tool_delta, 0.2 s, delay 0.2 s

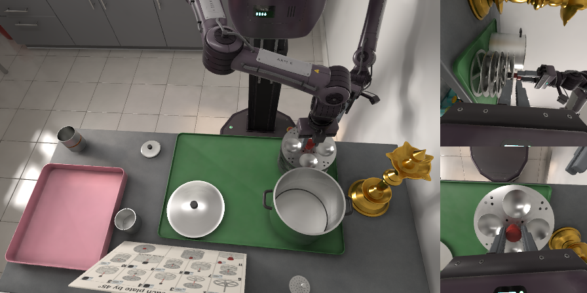R 236 837 460, -1 100 0, 100 1 2, 30. L 356 865 573, -53 0 -85, 0 -100 0, 8. Base. Camera 996, -6 88 48, 100 7 0

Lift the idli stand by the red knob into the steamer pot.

R499501503499500500515 L500500500500500500501 B500500500
